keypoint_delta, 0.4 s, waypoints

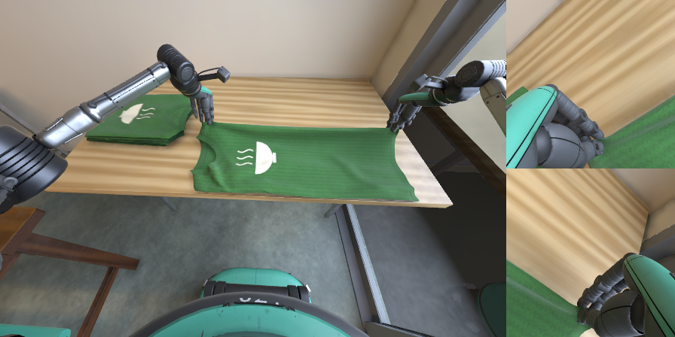R 464 380 442, -1 99 -12, 4 12 99, 0, tips 15 39 125, 22 53 126, 4 53 126, -13 47 122, -28 49 109. L -156 380 481, -1 99 -17, -4 -17 -99, 0, tips 15 -39 125, 21 -52 126, 4 -49 126, -12 -47 121, -28 -49 109. Base. Head 3 46. Camera 1259, -1 81 58, 100 1 0

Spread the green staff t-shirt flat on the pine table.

R500521520501499497501500497t507546473i497475487m501486492r500500500l500500500 L500521521501499495501500495t507457475i497527486m501514492r500500500 B500500500
